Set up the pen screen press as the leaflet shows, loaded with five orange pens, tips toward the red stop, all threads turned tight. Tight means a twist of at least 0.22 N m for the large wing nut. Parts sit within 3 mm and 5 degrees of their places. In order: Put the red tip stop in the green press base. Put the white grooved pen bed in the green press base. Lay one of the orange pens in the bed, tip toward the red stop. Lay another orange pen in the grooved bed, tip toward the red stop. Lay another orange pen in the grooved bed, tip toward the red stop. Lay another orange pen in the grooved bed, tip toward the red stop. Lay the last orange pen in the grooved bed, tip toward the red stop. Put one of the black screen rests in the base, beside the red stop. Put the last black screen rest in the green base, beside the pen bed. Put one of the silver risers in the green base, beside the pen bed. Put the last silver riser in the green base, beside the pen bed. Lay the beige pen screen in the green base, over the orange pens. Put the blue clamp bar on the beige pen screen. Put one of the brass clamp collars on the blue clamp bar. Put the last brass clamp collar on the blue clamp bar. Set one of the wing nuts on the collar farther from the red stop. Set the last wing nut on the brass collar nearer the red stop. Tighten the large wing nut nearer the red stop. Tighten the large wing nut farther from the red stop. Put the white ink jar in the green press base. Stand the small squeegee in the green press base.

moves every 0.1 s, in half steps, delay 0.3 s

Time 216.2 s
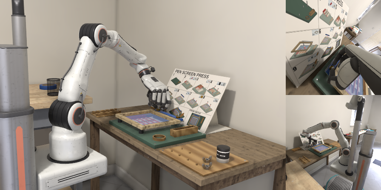C511 R523597650501600498574498432010t524544655i525589657m509562602r486558587l469557580e446500585

R485478463500504500500r500500503
R479484431500508500500r500500503l501499501
R483492405500510500500r500499502
R494496392500510500500t500502500i500498500
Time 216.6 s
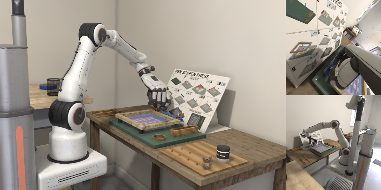C511 R522595649501600498574498433010t524544655i525589656m509562605r486558591l469556583e446499583

R503500385500510500500t500502499m500500499r500499500
R509500383498510500500t500502500m500500501
R515502385498510500500t500501499m499500500
R520502388498508500500t500500501m500500501r500500501l500500501
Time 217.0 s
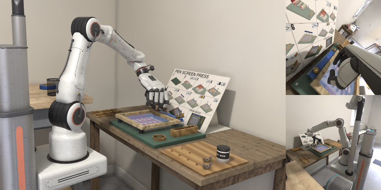C511 R519593634501600499570498428010t524544655i525589656m509562605r486557593l470556584e440493570

R524502388496508500500t500501499i500498499m500500499r500500499l501500500
R528502388496508498500t500500501i499500500m500500501r500500501
R530504391498508498500
R532504389498508498500i500500501m500500501
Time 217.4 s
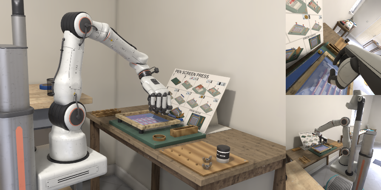C511 R521594610501600499565499424007t524547654i525587656m509562605r486557593l470555584e434490557

R536504391496508498500
R538504391496508498500
R540504393496506498500
R542504393496506498500
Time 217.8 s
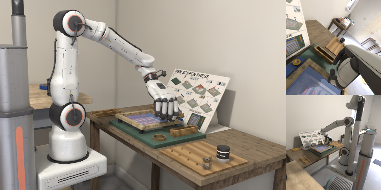C511 R528595583501600499560499420007t525547655i525587657m509561606r486557594l470555584e428489550

R544504392498506498500
R544506394498506498500
R546506394496506496500
R548506396496506496500
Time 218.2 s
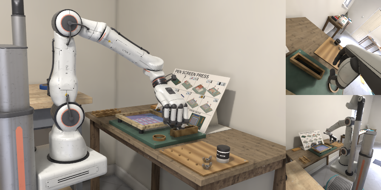C511 R536596559500600499556499417006t525547655i525587657m509561606r486557594l470555584e427489548

R551506400496506498500
R553508398496506498500
R553512400496506496500
R549514408498506496500
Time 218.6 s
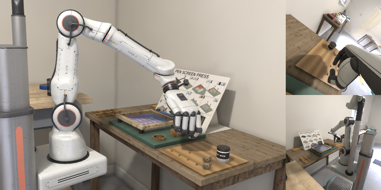C511 R546598537500600499553499415006t525547655i525587657m509561606r486557594l470555584e432489549

R539514433
R527514458496502498500
R515508481496502498500
R506502494
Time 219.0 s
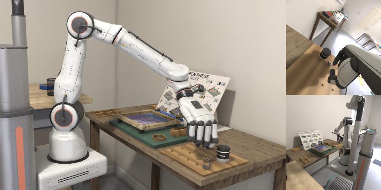C511 R556601516500600499549499413006t525547655i525587657m509561606r486557594l470555584e443491547

hold
hold
hold
hold
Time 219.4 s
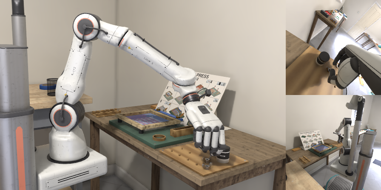C511 R560603510500600498548498412006t525547655i525587657m509561606r486557594l470555584e448492546

hold
R498498502
hold
R500498502
hold
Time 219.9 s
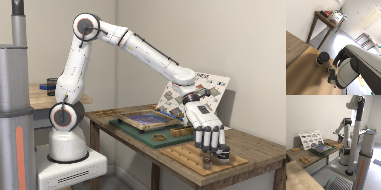C511 R560603510501600497548497412006t525547655i525587657m509561606r486557594l470555584e448492546

hold
R496508500
R494518502500500498500
R496526502
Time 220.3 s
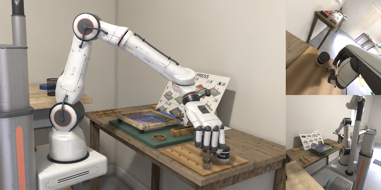C511 R560603510501600497548497412006t525547655i525587657m509561606r486557594l470555584e448492546

R498526500
R498518500
R500508500
hold
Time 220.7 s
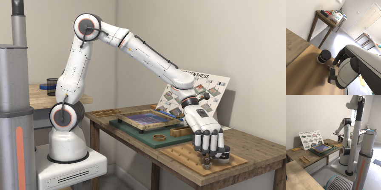C511 R560607511502600497548497412006t525547655i525587657m509561606r486557594l470555584e449492546

hold
R498498500t500503500i500497500
Rt500505500i501495500
Ri501494500
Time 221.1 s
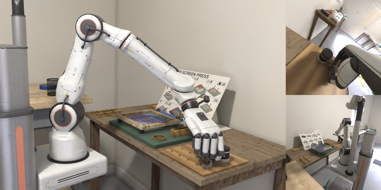C511 R560609510502600497548497412006t525547655i525587657m509561606r486557594l470555584e450493546

Rt500504500i501494500
Rt500503500i500494500
Rt500500499i500498499m500500499r500500499
Rt500502497i500497497m500500496r500500496l500501497
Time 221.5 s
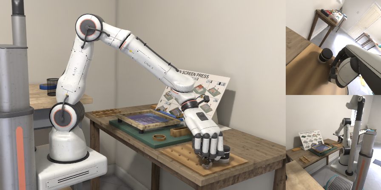C511 R560609510502600497548497412000t525551655i526582657m509561606r486557594l470555584e450493546

Rm500499495l500500496
Rt501505498i501495498m500500495r500500496
Rm500500495r500500496l500501496
Ri501496499m500500495r500500496l501501497
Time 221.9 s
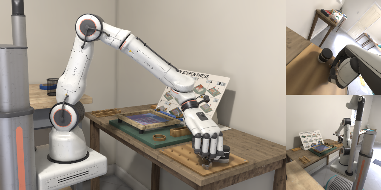C511 R560609510502600497548497412000t524550655i526581657m509562604r486557593l470556584e450493546

Rt500504499m500500496r500501497l500501497
Rm500501498r499502498
hold
R498494500
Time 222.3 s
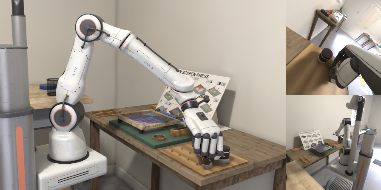C511 R560609510502600497548497412000t525550655i526581657m509561597r486557587l470557578e450493546

R498486500
R498474502
R499464508500498500500
R495452535500492500500
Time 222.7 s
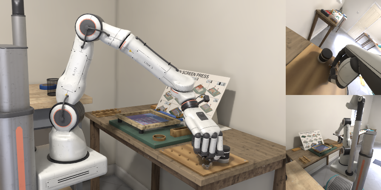C511 R560608510502600497548497412000t524550655i526581657m509562595r486558585l469557577e450493546

R491444563500484500500
R486446583500478500500
R485456597500474502500t501505498
R484468604502472502500r500501499
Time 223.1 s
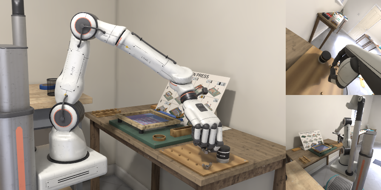C511 R559600516502600497551497414000t524550655i526581657m509562595r486558585l469557577e445491546

R484474605502472502500i500495498m500500499r500501498l501501499
R484478605502472500500m500501498
R482482608502472500500r500501498l500501499
R482484608502472502500l500500499
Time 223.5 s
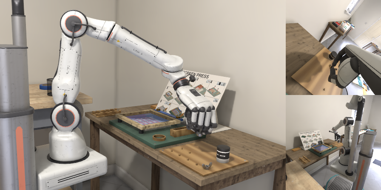C511 R557592534502600497565496424000t524550655i526581658m509562595r486558585l469557577e435490548

R484486605504472502500
R484488609504470502500
R484490609502470502500
R486492607502472502500
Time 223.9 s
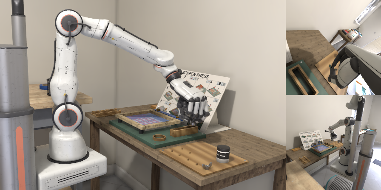C511 R553587559503600497581496441001t525550656i526581658m509563593r486560583l469558575e429489548

R484496607504472502500
R484498607504472500500
R484500605504472500500
R484504605502470502500
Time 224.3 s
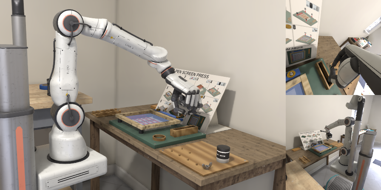C511 R550585583503600498591496460001t525550656i526581658m509563593r486560583l469558575e428489549

R485510599502472502500
R491514571504482500500
R493516543504488500500
R497510518
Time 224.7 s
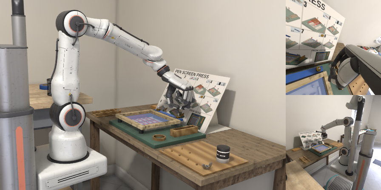C511 R547585603503600498597496477001t525550656i526581658m509563593r486560583l469558575e431490551

hold
hold
hold
hold
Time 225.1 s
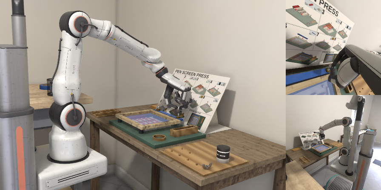C511 R546588615503600499599497487001t525550656i526581658m509563593r486560583l469558575e434490554

hold
R498500496
hold
hold
hold
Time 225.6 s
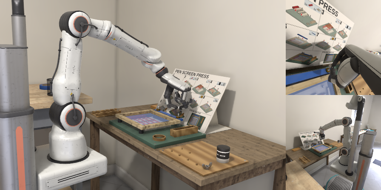C511 R546588614503600500599497487001t525550656i526581658m509563593r486560583l469558575e433490554

R502506500
R504514502
R502518502
R500516500
R500514498
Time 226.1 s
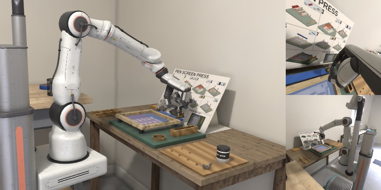C511 R545588614503600500599497487001t525550656i526581658m509563593r486560583l469558575e434490554

R500512498
R500510498
R500506500t500504498i501496498
Rt500505498
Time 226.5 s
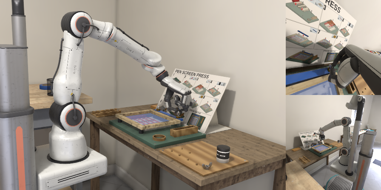C511 R546592615503600500599497487001t525550656i526581658m509563593r486560583l469558575e435490555

R498506500
Ri501496498
Rm500500499
Rt500504499i501497499
Rt500501500i500499500m500499500
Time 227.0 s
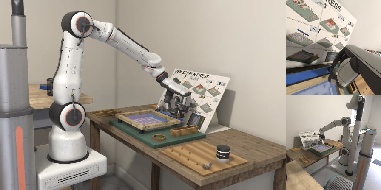C511 R546594614504600500599497487001t524550655i526580657m509563593r486560583l469558575e435490555

Rt500499500i500501500m500500501
Rt500498500
Rt500497500i499503500
Rt500497500i499503500
R500502498t500496500i499504500
Rt500499500i500503500
Ri500503500m500500503r500499502l500499502
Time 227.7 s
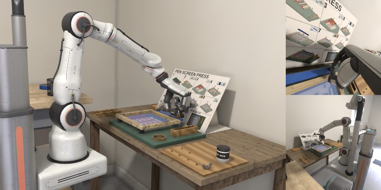C511 R546594615503600500599497487004t524547655i526582657m509563594r486560583l469558575e436490555

Rt500501500m500499507r500498506l501498506
R498496498m500499508r500498507
R498482496m499499507r500499506l501499506
R499468490500502500500m499500503l500500502
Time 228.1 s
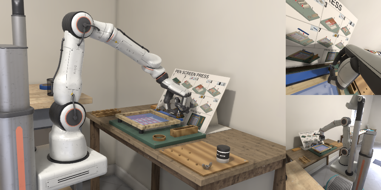C511 R546595615503600500599497487008t524546655i525586657m509563595r486559584l469557576e436490556

R503460462500508500500m500500503r500500503l500500503
R507464431500516500500r500500503
R509476407500520500500m500500502
R510488395500524500500
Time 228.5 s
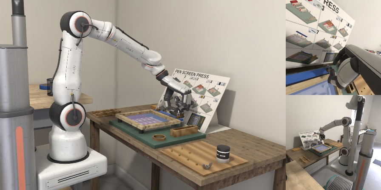C511 R546590613503600500599497486007t524546655i525587657m509562603r486557591l469556583e434490554

R510500391500526500500
R510506393498526500500
R510510391496526500500
R510512389496526500500
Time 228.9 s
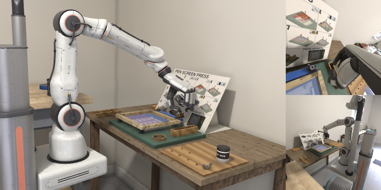C511 R548586592503600501595497470007t524546655i525587657m509562605r486557594l469556584e428489549

R510514391498526500500
R512516391498526500500
R510518393496526500500
R510520391496526500500
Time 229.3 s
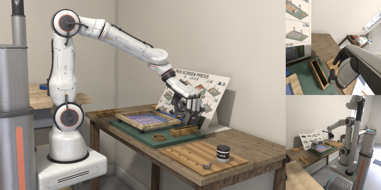C511 R550588569503600500588498452007t524546655i525587657m509562605r486557594l469556584e426489548

R510520391498526500500
R510522391498526500500
R510522393496524500500
R512522391496524498500
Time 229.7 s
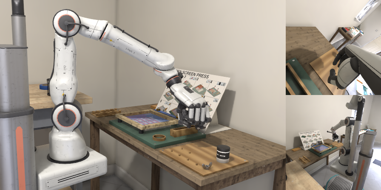C511 R552592545502600500577498436007t524546655i525587657m509562605r486557594l469556584e427489548

R512524391496526498500
R510524393496526500500
R510524395496526500500
R509522403496524498500
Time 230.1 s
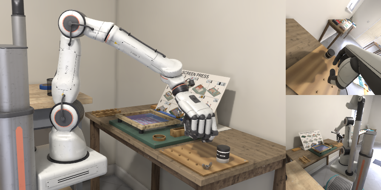C511 R555597522501600499564499423007t524546655i525587657m509562605r486557594l469556584e434490548

R507518427498518498500
R504512452498512498500
R502504478
hold
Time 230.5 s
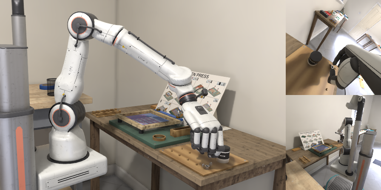C511 R556602500501600499549499413007t524546655i525587657m509562605r486557594l469556584e444491544

hold
R500500500498500500500
R500502500
R498508502498500500500
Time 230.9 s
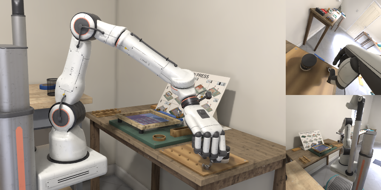C511 R557603496501600498546498411007t524546655i525587657m509562605r486557594l469556584e447492543

R496516502
R496524502
R498526500
R498518500
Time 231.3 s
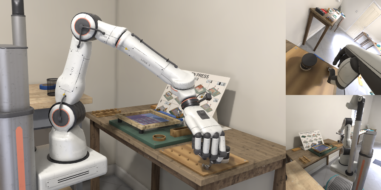C511 R557604495501600497546497411007t524546655i525587657m509562605r486557594l469556584e447492543

R498508500
R498502500
hold
hold
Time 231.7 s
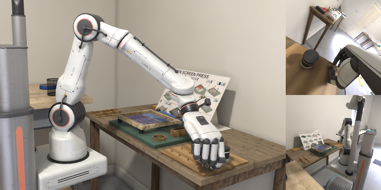C511 R557609495501600497546497411007t524546655i525587657m509562605r486557594l469556584e449493543

Rt500505500i500495500
hold
Ri500495500
Rt500503500i501494500
Rt500503500i501494500
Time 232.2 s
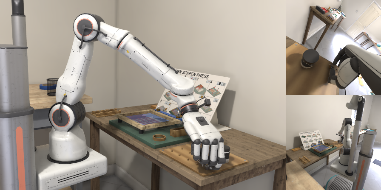C511 R557609495501600497546497411004t524548655i525585657m509562605r486557594l469556584e449493543

Rt500499499i500499499
Rt500502497i500497497m500500499r500500498l501500499
Rt501503497m500500495r500500496l501501496
R500500502t501504498i501496498r500500496
